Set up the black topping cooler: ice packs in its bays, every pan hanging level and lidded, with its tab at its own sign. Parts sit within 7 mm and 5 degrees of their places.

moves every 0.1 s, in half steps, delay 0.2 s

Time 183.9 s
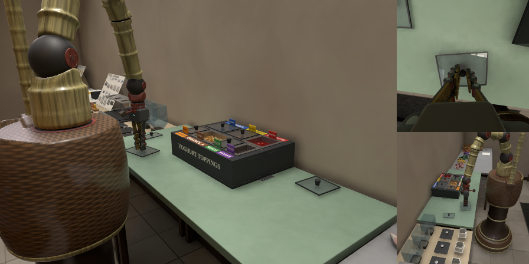C517 R431615578500600500573500432015e420448540

R500484497
R500470497
R500446497
R503424495
R518408490500502500500
R535406483500504500500
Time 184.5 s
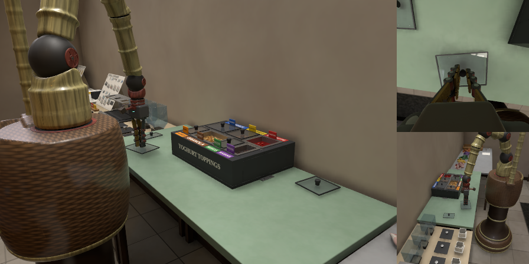C517 R431611578500600500573500432015e419444536

R560404475500506500500
R582406467498506501500
R597420459497508500500
R603438457497510500500
R604462458499510498500
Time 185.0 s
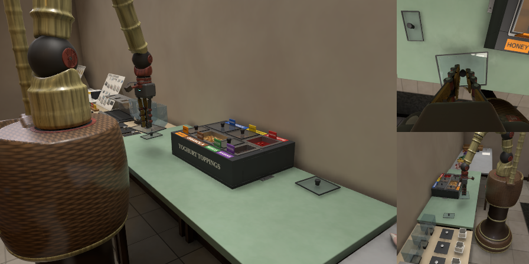C517 R443585573500600501570501429015e422427519

R604482456499508498500
R604494456497508497500
R604496456497510497500
R604496456500510497500
R606498454500508497500
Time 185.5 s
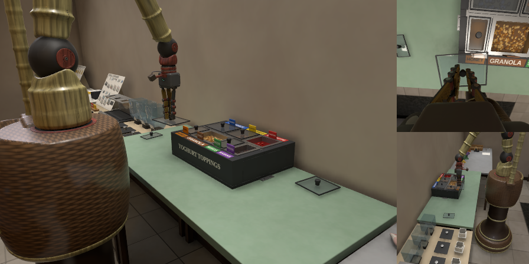C517 R471576562499600500564501423015e433424510

R604498456499508498500
R600498457499508498500
R589498463500508497500
R574500466499508498500
R553512476
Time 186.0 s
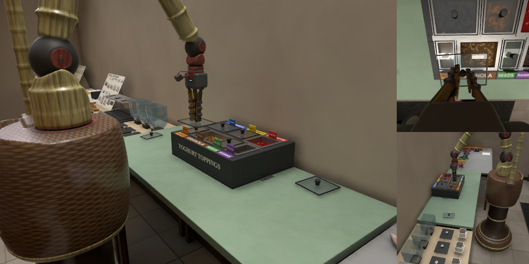C517 R496576552499600500558501419015e447427506

R534526484500502497500
R518536490
R506538495
R500530497
R499518498
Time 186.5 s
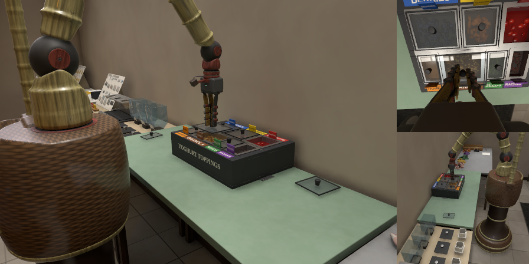C517 R512581546500600500554500416015e455433505

R499506498
hold
hold
R496498495
R492502494
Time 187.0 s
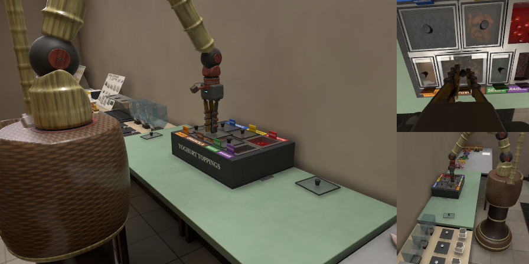C517 R512586546500600500554500416015e457436507

R495506494
R499508496
R500508497
R499506498
hold
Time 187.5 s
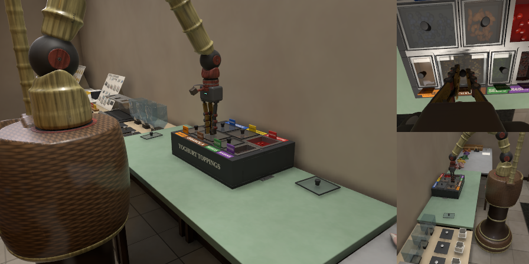C517 R511588546500600500554500416015e458436507

hold
R499496496
hold
R500498497501500502517
hold
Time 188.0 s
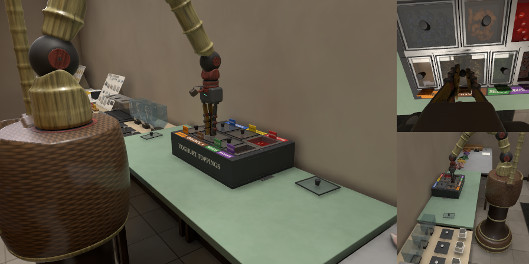C517 R511589546500600500554500416015e458437508

hold
R497496497500500500500
hold
hold
R500498497
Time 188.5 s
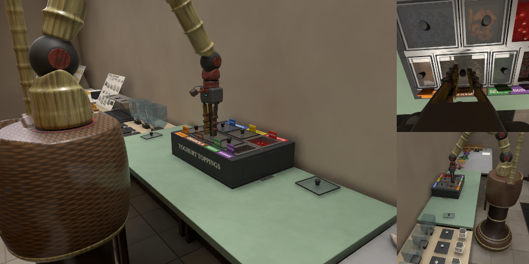C517 R511590546500600500554500416027e458437508

hold
hold
hold
R500482497
R499468498
R493456504
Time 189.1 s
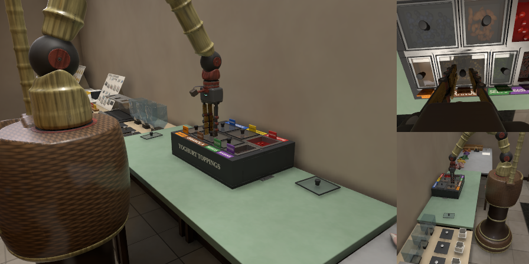C517 R511590546500600500554500416033e459437508

R482454513
R469466534500498500500
R449486554
R433498573498496501500
R425498585500496500500
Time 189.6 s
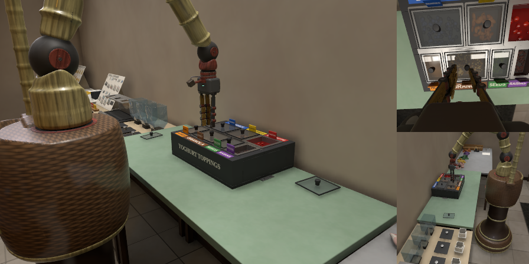C517 R509581548500600500554500416033e453432507

R419498587500496500500
R418498586501494502500
R421506586
R422516588503496500500
R422524588501496502500
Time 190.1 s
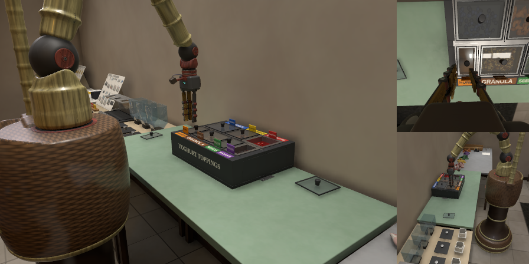C517 R487581572500600499558499419033e443432519

R421528589501494502500
R419532587
R421532586503496500500
R421532586504494502500
R421532586504494502500
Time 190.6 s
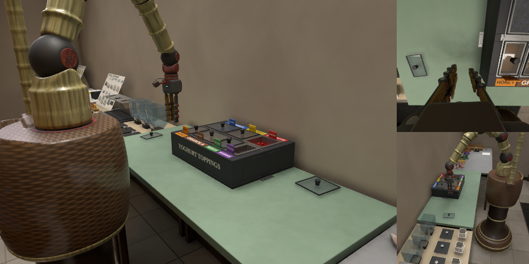C517 R466588597500600498561499421033e434440534

R421532586503496500500
R422532588503496500500
R430532578501496502500
R441532566501496502500
R457532548
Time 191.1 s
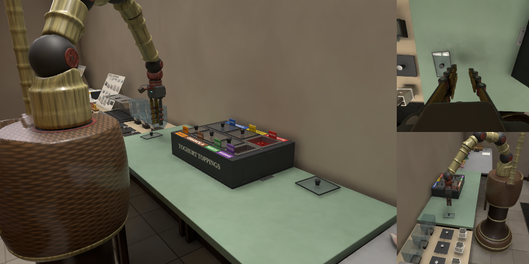C517 R446597619501600499564499424033e423453550

R472530529
R488524513
R497516503
R499508496
R500498497
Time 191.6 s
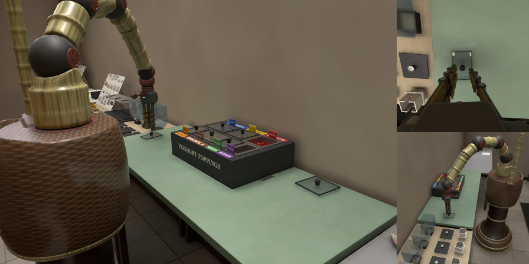C517 R434607633500600499566499425033e418464558

hold
hold
R502504499
R504512499
R504520499
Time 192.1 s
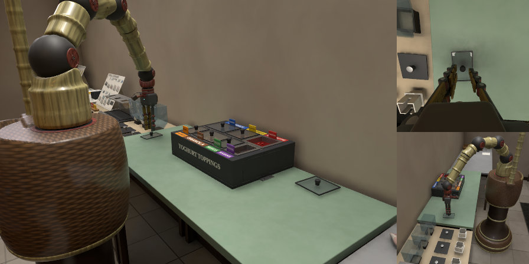C517 R434608633500600499566500425033e418465559

R502522499
R497518497
R497512497
hold
hold
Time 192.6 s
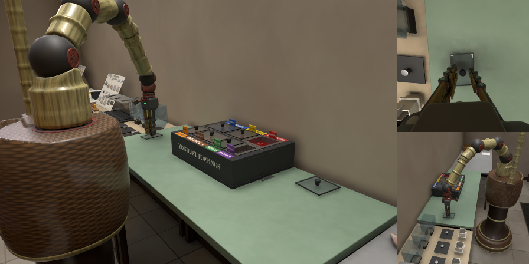C517 R434614634500600499566500425033e419469560

R500496497
hold
R500496497500498500468
hold
hold
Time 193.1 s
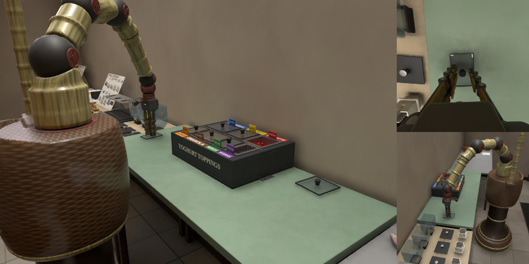C517 R434615633500600499566500425033e419470561

hold
hold
hold
hold
hold
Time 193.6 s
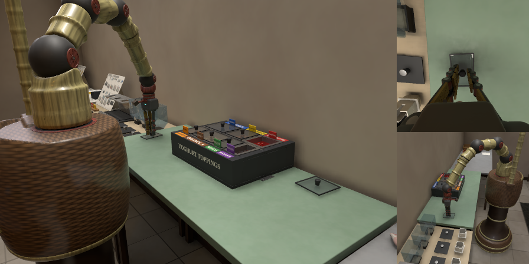C517 R434615633500600499567500426018e419470561

hold
hold
hold
hold
hold
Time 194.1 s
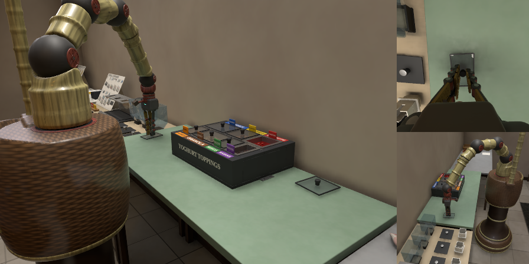C517 R434615633500600499567500426015e419470561

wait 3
R499484496
R500472494
R507450489
R515434477500502500500
R528418462
R541412446500502500500
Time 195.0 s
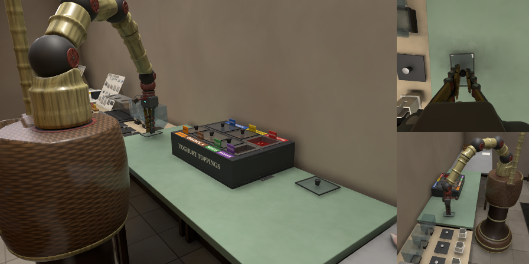C517 R435610632500600500567500426015e419466559

R553410433
R561412421498502501500
R564418418497504500500
R564426418
R564448418497502500500
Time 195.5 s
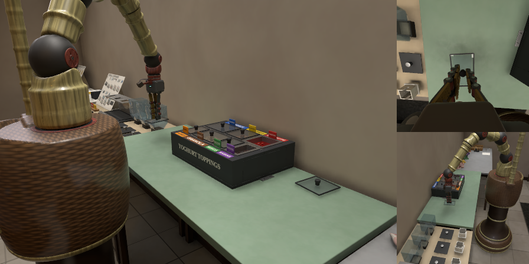C517 R447588618500600501565501424015e424445544

R564468418497502500500
R566486417497504500500
R566494417
R564498418499502498500
R564496418499502498500
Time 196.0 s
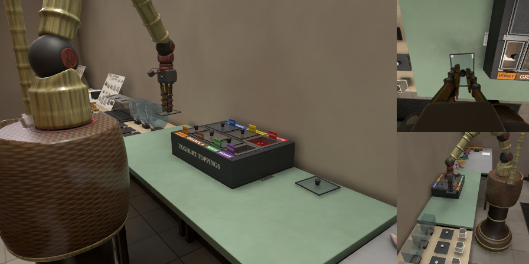C517 R464576597499600500563501422015e431433529

R563496417499504498500
R563498417
R564498418499502498500
R564496418500502500500
R566496420500504500500
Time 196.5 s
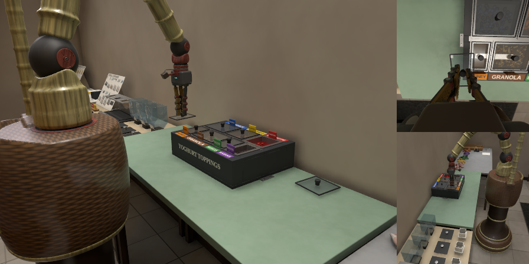C517 R482576575499600500561500421015e439429517

R563498420499504498500
R562498418
R562498418499502498500
R564498418499504498500
R564498418
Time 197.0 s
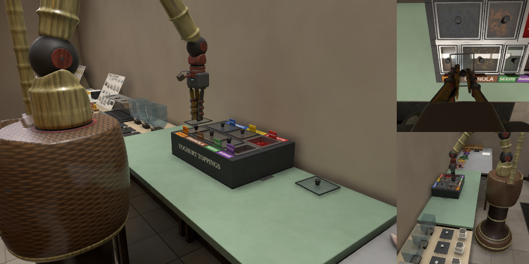C517 R500576554499600500559501419015e447428507

R564496418499502498500
R563496420499502498500
R563498420499502498500
R564498418499504498500
R563496420
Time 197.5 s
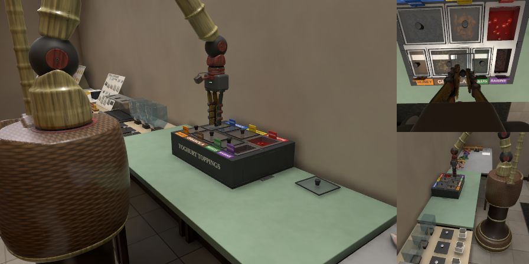C517 R517576532499600500557501418015e456429497

R560496425497502500500
R550498436497502500500
R541502449499502498500
R527516464
R516530476
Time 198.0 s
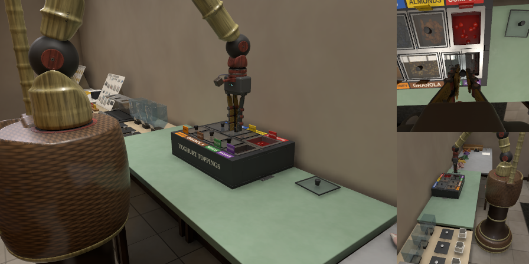C517 R534576512499600500555500416015e465432488

R507538489
R502534499
R497524500
R497514500
hold
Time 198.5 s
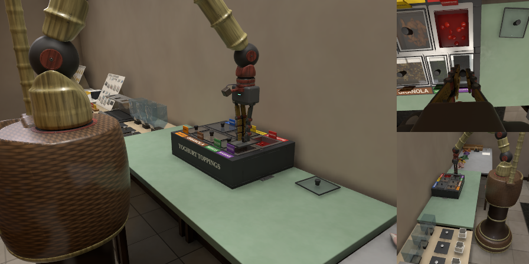C517 R539584506499600499555500416015e471437486

R497498500
hold
hold
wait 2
R496496501
hold
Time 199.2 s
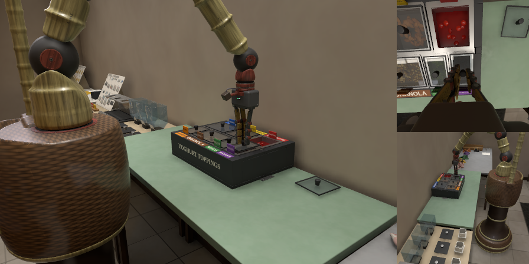C517 R539587506500600500555500416015e472439486

R497496503
hold
hold
hold
R495498497
R490498495
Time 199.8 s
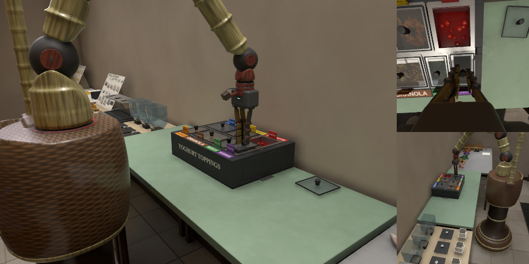C517 R539587507500600499555500416015e472439487

R492498497
R496500498
R497504500
R497508500
R497508500
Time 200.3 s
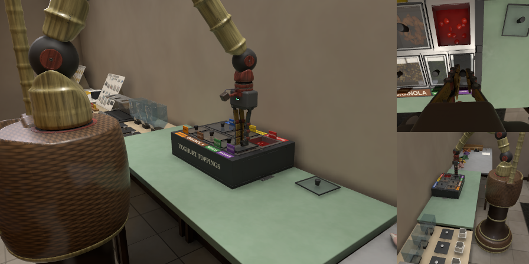C517 R538587506500600500555500416015e471438486

R497506500
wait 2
R499498498500500500517
hold
R497498500
R497498500
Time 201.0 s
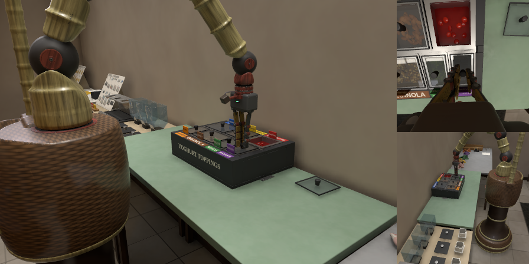C517 R538589506500600499555500416015e472440487

hold
hold
hold
hold
hold
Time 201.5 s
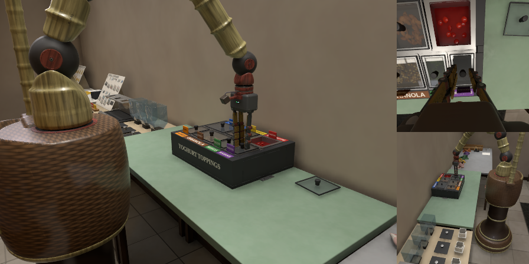C517 R538590506499600499555500416032e473440487

hold
R497486500
R499474498
R505460496
R515454493
R537462484
R556482476500502500500
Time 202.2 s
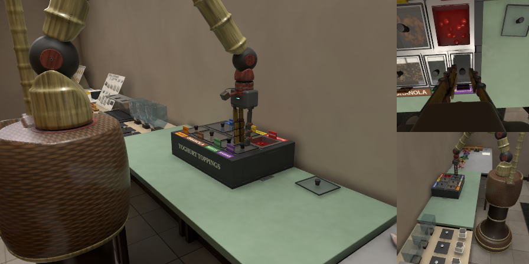C517 R538585506500600499555500416032e471437486

R576494466500504500500
R590496460
R594498456500504500500
R594500459500504497500
R594514459500504497500
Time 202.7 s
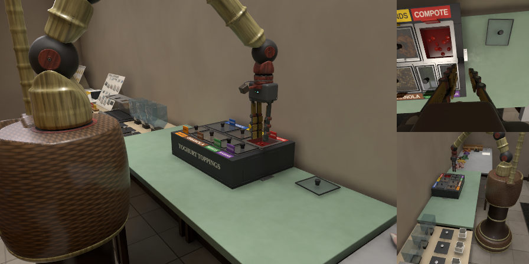C517 R555580499499600500553500415032e478442482

R592530460
R591554462500504497500
R588570461
R575578468
R562570474499502496500
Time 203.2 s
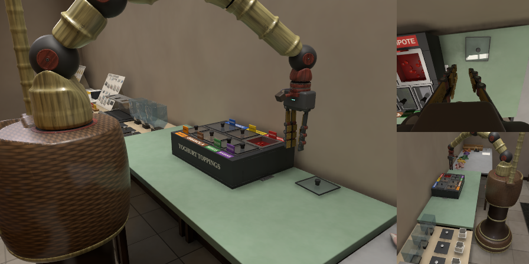C517 R582588488499600500550501413032e494461476

R541556483
R523542490
R509526495
R502514499
R497504500
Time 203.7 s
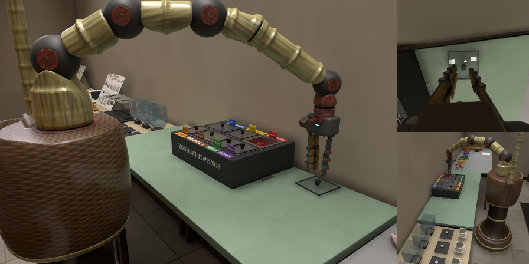C517 R597606481499600500549500413032e505485473

R496500501500502500500
hold
hold
hold
hold
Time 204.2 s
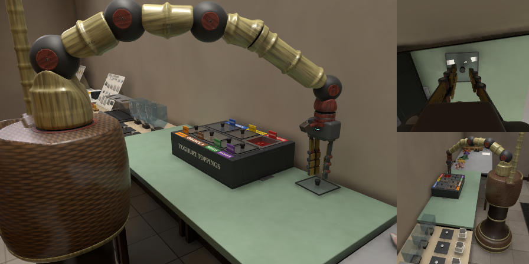C517 R598608481500600500548500412032e506487473

R496494501
hold
R496494501
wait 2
R494504500
R494512500
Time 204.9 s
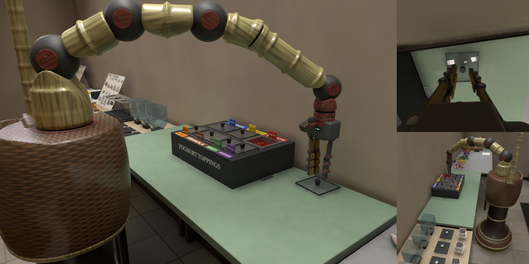C517 R598608481500600500548500412032e506487473

R494518500
R497518500
R497518500
R497514500
hold
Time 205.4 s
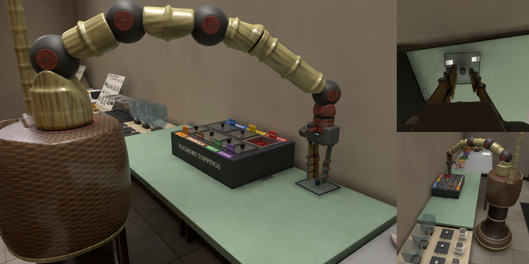C517 R598613481500600500548500412032e506490473

hold
R496494501
hold
R496496501499500498468
hold
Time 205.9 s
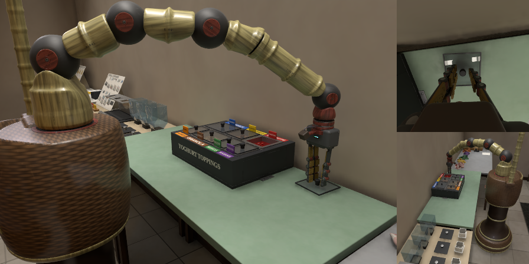C517 R598615481500600500548500412032e506492473

hold
hold
R497496500
hold
hold
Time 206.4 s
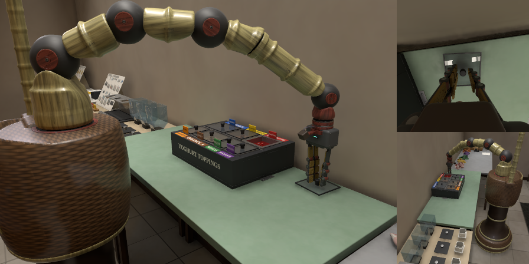C517 R598615481500600500548499412026e506491474

hold
hold
hold
hold
hold
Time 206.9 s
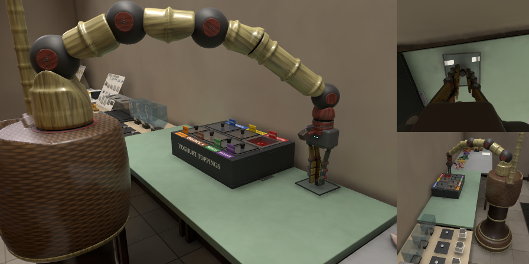C517 R598615481500600500548499412015e506491474

R497486500
R496474501
R491454508
R482440516500498500500
R471424530
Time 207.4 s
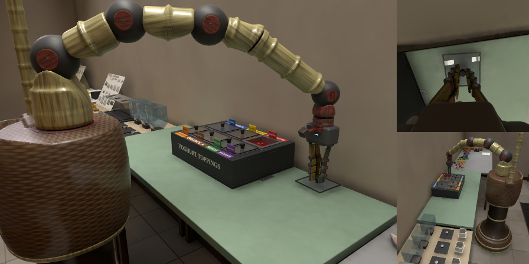C517 R597612481501600500548499412015e506489474

R458418544501498502500
R447412558
R439414568500496503500
R436418573
R433424573500496503500
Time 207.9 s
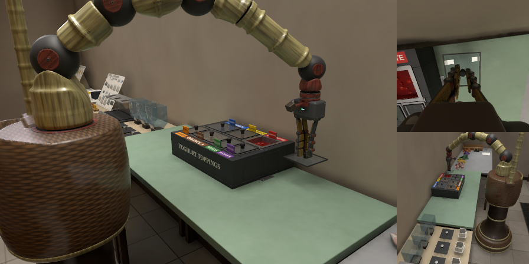C517 R588592492501600500549499413015e498469478

R433440573
R433456573501496502500
R436476573
R441488569500498500500
R447500558498498501500
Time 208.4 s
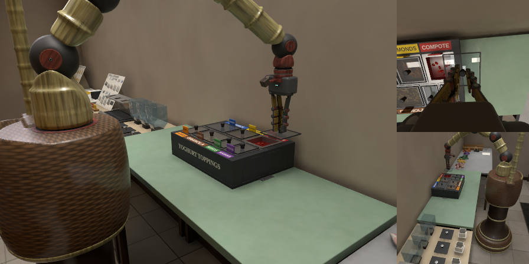C517 R572577510501600500552499415015e485450487

R457504548500498500500
R469516534501498502500
R476530521501498502500
R488536510
R495532504
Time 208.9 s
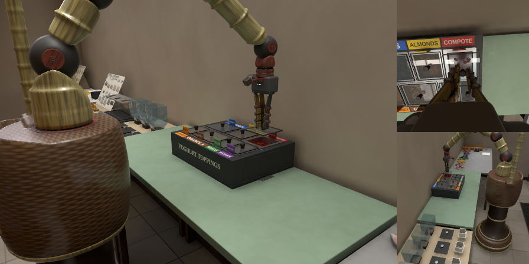C517 R560578524501600499554499416015e479446495

R497522500
R499510498
R499502498
hold
hold
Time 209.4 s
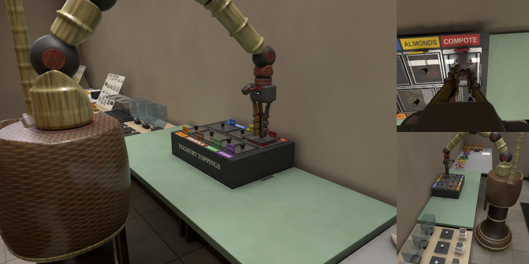C517 R558586526500600500554500416015e481450496

hold
hold
hold
R499498498
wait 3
R500498500
R504502502
R504506502
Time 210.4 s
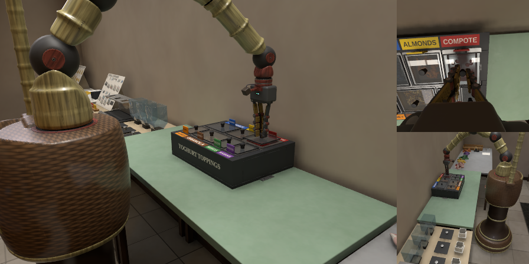C517 R559586526500600500554500416015e481450496

R500508500
R499506498
R497504500
R497502500
R497498500
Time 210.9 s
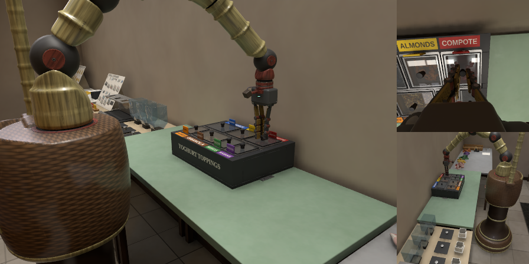C517 R559589526500600500554500416015e483452497

hold
hold
R497498500500500500517
hold
hold
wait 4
